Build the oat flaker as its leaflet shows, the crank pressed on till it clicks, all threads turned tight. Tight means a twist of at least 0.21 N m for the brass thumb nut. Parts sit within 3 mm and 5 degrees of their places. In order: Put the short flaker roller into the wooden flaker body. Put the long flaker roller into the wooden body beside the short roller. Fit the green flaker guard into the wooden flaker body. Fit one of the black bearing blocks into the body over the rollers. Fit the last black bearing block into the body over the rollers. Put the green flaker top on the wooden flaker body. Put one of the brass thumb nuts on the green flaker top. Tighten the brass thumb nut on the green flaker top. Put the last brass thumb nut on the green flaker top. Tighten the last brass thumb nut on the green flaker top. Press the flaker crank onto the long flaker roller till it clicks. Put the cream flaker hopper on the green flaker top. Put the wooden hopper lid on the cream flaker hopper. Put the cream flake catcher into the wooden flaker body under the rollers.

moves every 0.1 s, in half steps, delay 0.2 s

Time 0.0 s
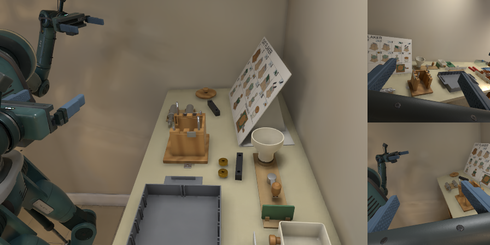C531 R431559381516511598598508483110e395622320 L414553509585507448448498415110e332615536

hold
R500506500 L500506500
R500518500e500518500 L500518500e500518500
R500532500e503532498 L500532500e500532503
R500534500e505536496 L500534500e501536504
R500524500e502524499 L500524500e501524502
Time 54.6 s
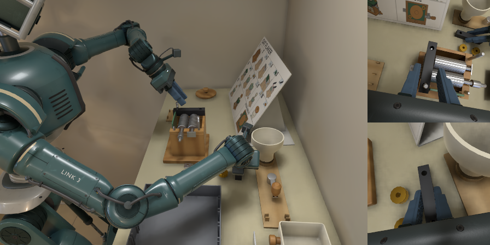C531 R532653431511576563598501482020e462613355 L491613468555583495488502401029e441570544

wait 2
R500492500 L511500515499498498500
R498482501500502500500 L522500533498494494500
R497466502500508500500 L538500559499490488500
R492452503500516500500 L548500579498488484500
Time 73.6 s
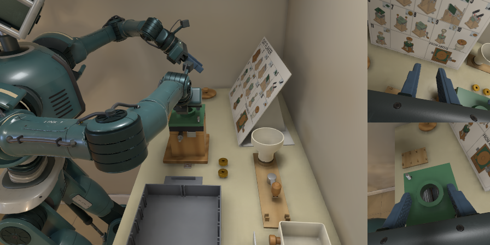C531 R493611455506570571600501491064e470563344 L508595494571571502503500400029e426567554

R535496480485504503500 L526502535500494500500
R553504474478506507500 L541500556500490500500
R566506464473508507500 L551500569500488500500
R570506461470510507500e510476537 L553500573498488501500
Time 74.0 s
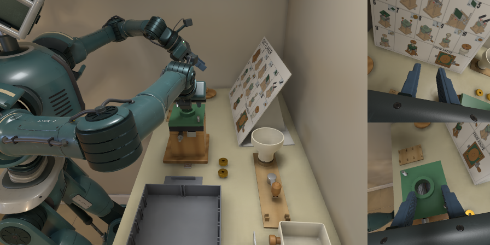C531 R500607448506577563599502488045e469559343 L514595501571571506508500400029e426568555

R570510461469510508500e512474546 L546500563500490500500
R563516464468510506500 L533500545500492500500
R549532469468512506500 L519500526
R531554477468512506500 L507500510
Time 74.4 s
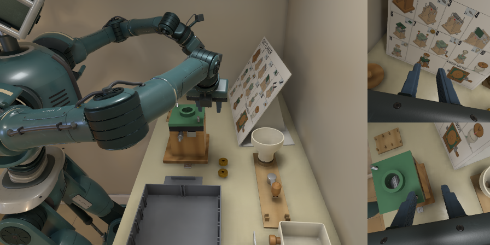C531 R513609441506588547598503481045e470556349 L523595513570571510515500401029e426568555

R517572485466510508500
R509584488466510508500
R505584489469510508500
R500582490469510508500
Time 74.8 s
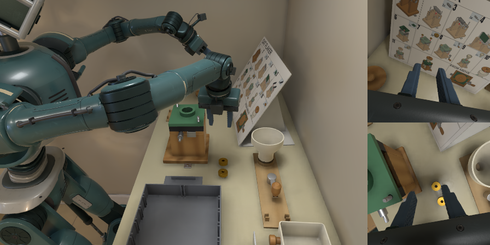C531 R519623436504598520596502472045e474557364 L524596516570571511516500401029e426569554

R501566492475508506500
R502548496482506503500
R500528497488504501500
hold
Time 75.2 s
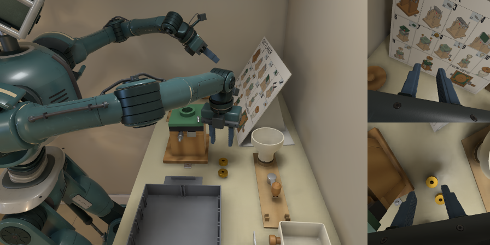C531 R519637434500600502594501466045e475563375 L524596516570571511516500401029e426569554

hold
hold
R502508496
R502518496
R502534493
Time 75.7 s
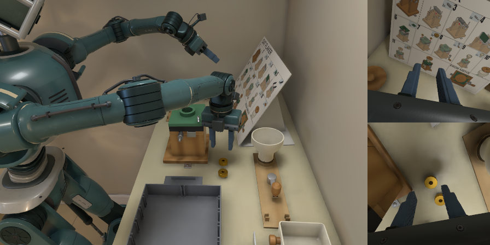C531 R519638434500600499594500466045e475563376 L524596515570571511516500401029e426569554

R502544493503500500500
R502548496
R502548496
R502542499
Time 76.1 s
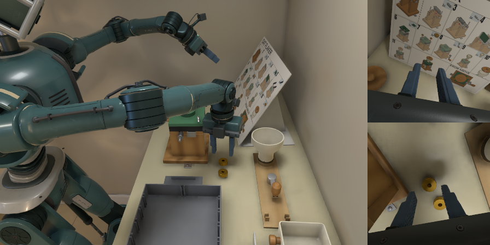C531 R520645433500600500594500466045e476567376 L524596516570571511516500401029e426569554

R500532500
R498520501
R500512500
hold
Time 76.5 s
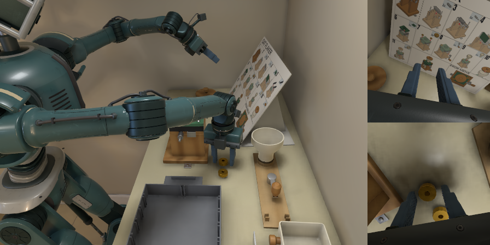C531 R520653433500600501594500466045e476572377 L524596516570571511516500401029e426569554

hold
R500500500500500500460
R500500500500500500460
R500500500500500500460
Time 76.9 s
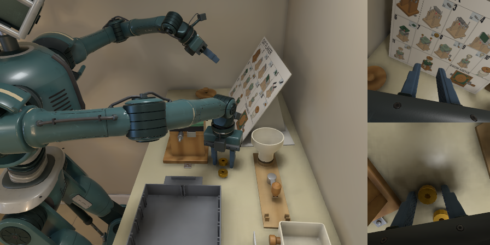C531 R520655433500600501594500466045e476573377 L524595516570571511516500401029e426569554

R500500500500500500464
hold
hold
hold
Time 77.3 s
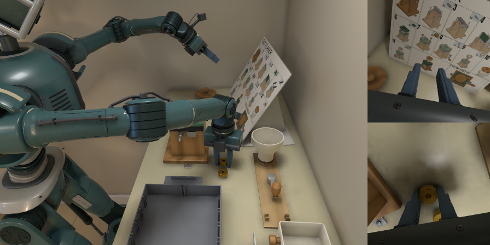C531 R520655433500600501594500466028e476573377 L524596516570571511516500401029e426569554

hold
R500492500
R501480502500498500500
R508456504500492500500
R515432507500486500500
R522412509500478500500
R529400509499472498500
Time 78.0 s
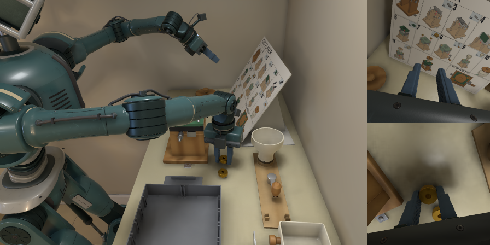C531 R521651433500600501595500468028e476571377 L524596515570571511516500401029e426569554

R529398509500470500500
R523396508500470500500
R515396504500470500500
R505400504499470498500
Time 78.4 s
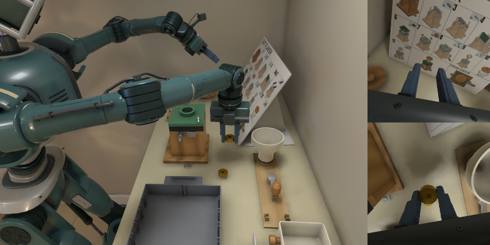C531 R526630435500600500599500486028e475563380 L524596516570571511516500401029e426569554

R489420513499470498500
R471444524499468498500e492462506
R445478533498468501500e492470489
R425504533498468501500e495478474
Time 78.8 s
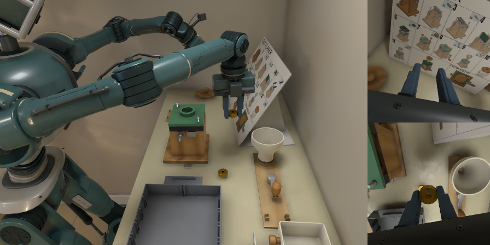C531 R527609437500600500599500511028e473553384 L524596515570571511516500401029e426569554

R413520524500470500500e499486458
R412522512500472500500e499486458
R428518506501480502500e497486470
R452512503501486502500e499494481
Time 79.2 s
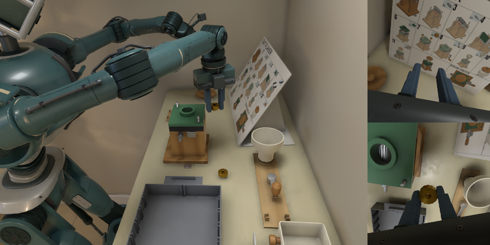C531 R511610443501600499594500534028e472549377 L524596516570571511516500401029e426569554

R478506501
R493502500
hold
hold
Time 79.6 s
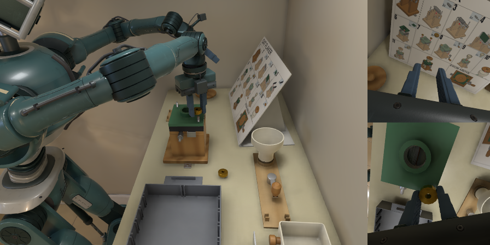C531 R502612443500600500591500542028e472548374 L524596516570571511516500401029e426569554

R502500499497500500500
R505502496496500501500
R506508495496500501500
R505518496497500500500
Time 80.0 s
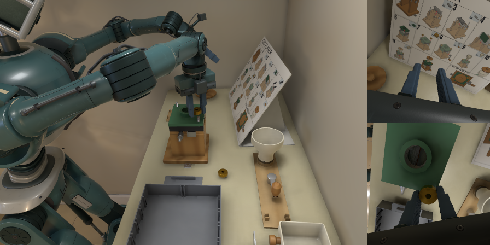C531 R502612443500600499591501542028e472548374 L524595515570571511516500401029e426569554

R503522498
R500520497
R500516500
R500510500
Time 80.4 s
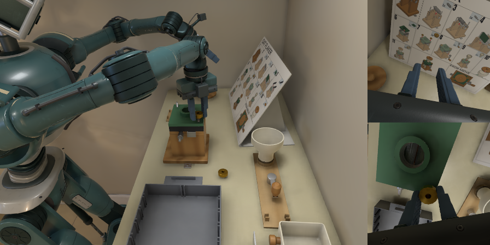C531 R503616442500600497591501542028e472549375 L524595515570571511516500401029e426569554

hold
hold
R500502500499546498500
R500502500499590498500
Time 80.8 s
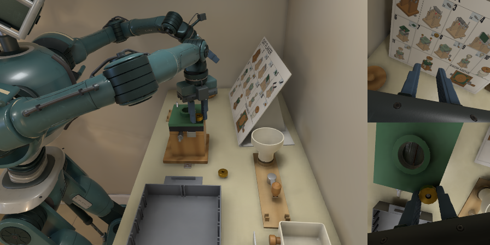C531 R503617442500600497591501542028e473550375 L524595515570571511516500401029e426569554

R498502501500608497500
R498502501500610497500
R500502503500612497500e492476509
R500502503500612497500
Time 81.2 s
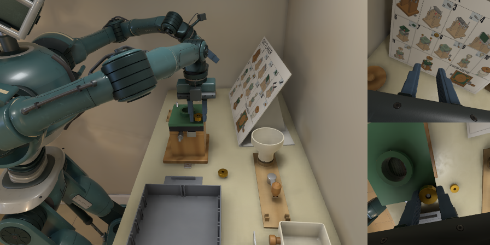C531 R502617442499600497596500472028e472548376 L524595515570571511516500401029e426569554

R500502503500612497500
R500502503499612496500
R500502503498612497500
R501502504499612498500
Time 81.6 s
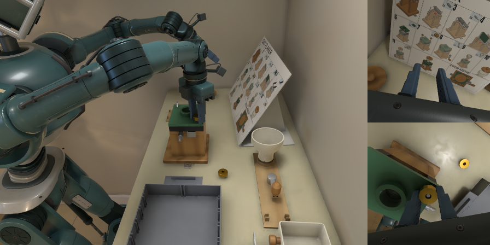C531 R502617442499600497554498416028e471544377 L524595515570571511516500401029e426569554

R502502503499610498500
R502502503499610498500e487476519
R502502503499610498500
R502502503499612498500
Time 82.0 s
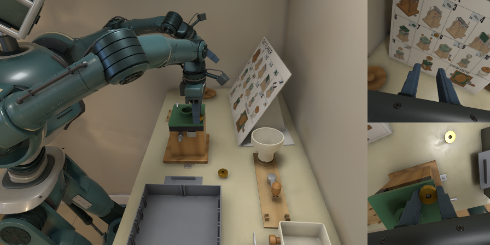C531 R502617443499600497467497406028e468539380 L524595515570571511516500401029e426569554

R501502502499610498500
R501502502499612498500
R501502502499612498500
R500502503499604498500
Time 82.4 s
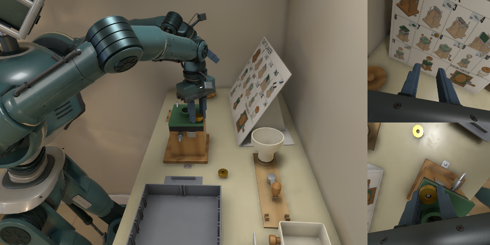C531 R502617443500600497413498451028e466536383 L524596516570571511516500401029e426569554

R500502503499566498500
hold
hold
hold
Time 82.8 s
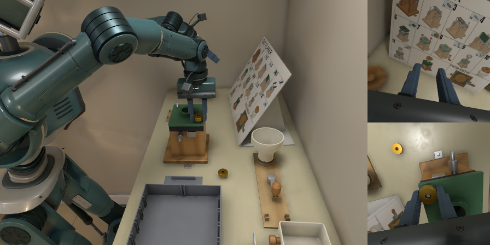C531 R503617443500600497400500509028e464533387 L524595515570571511516500401029e426569554

R497502502499498498511
hold
R498502501
R502500499500500500500
R502500499500476500500
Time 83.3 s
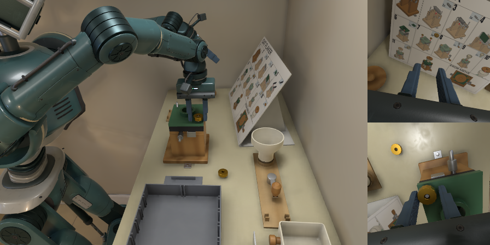C531 R502618443500600496400500509039e463532387 L524596516570571511516500401029e426569554

R500500500500434500500
R500500500501402502500
R502500499500394503500e513518483
R502500499498392501500
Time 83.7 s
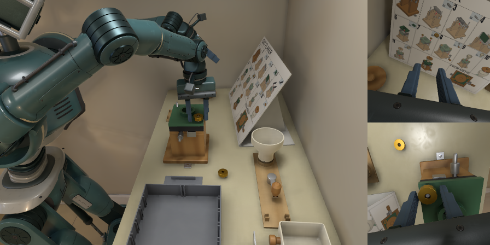C531 R502618443500600497401500487039e464534386 L524595516570571511516500401029e426569554

R500500500500392500500
R500500500501392502500
R500500497498392501500
R502500499498392501500
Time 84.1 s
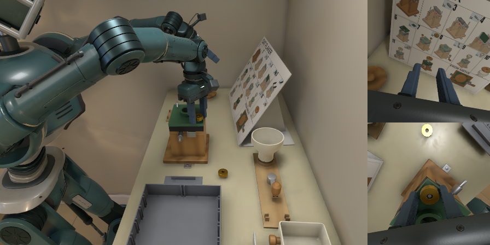C531 R502618443500600497447497415039e468539381 L524595516570571511516500401029e426569554

R500500500500390500500
R500500500501392502500
R500500500500394503500e505514494
R500502500498392501500
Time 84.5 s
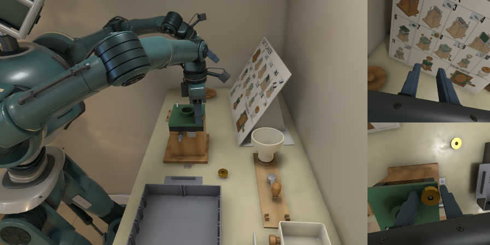C531 R502617443500600497524497403039e470544379 L524596516570571511516500401029e426569554

R500500500500390500500
R500500500501390502500
R502500499500392503500
R502500499498392501500
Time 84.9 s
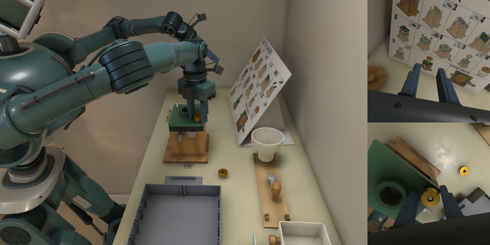C531 R502618443500600497580498441039e471546378 L524596516570571511516500401029e426569554

R500500500498392501500
R499500498501392502500e504510495
R500500500501392502500
R500500500498392501500
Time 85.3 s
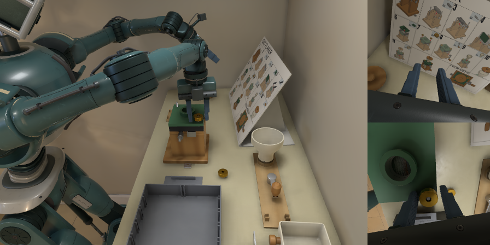C531 R502617443500600496599500516039e473550376 L524595516570571511516500401029e426569554

R500502500498392501500
R500502500500392503500
R502500499500392503500
R502500499500390503500e500504497
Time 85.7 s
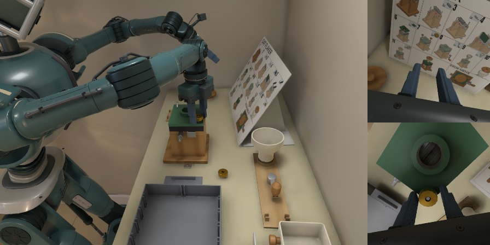C531 R502618443500600497550503587039e474554375 L524596516570571511516500401029e426569554

R500500500501392502500
R500500500500392500500
R499500498498390501500 L500500500
R500500500498416501500
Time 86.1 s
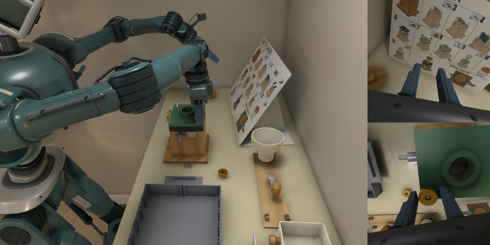C531 R503618443500600497482503598039e474555375 L524595515570571511516500401029e426569554

R500500500500458500500
R500500500500488500500
hold
hold
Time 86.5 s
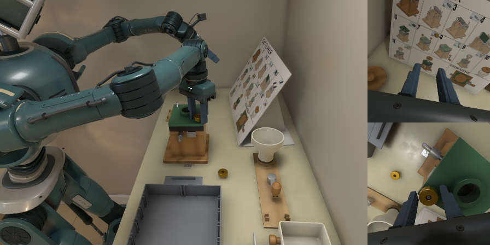C531 R502618443500600497431503572039e474557374 L524595516570571511516500401029e426569554

R501498502
R501496502500500500461
hold
hold
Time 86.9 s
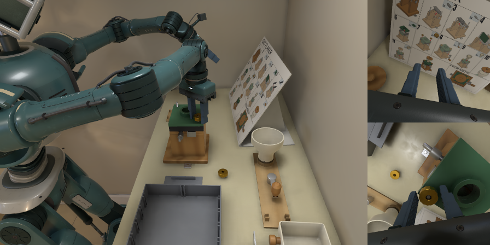C531 R503617443500600496431503572036e474557375 L524595515570571511516500401029e426569554

hold
R500500500500508500500
R500500500500544500500
R498500501502584499500
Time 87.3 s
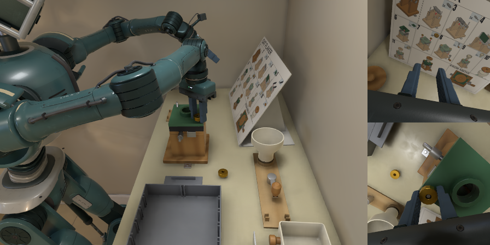C531 R503617443500600496431503572029e474557375 L524595515570571511516500401029e426569554

R498500501502604499500
R498500501500608497500
R500500503500608497500e496484505
R498500504502608499500
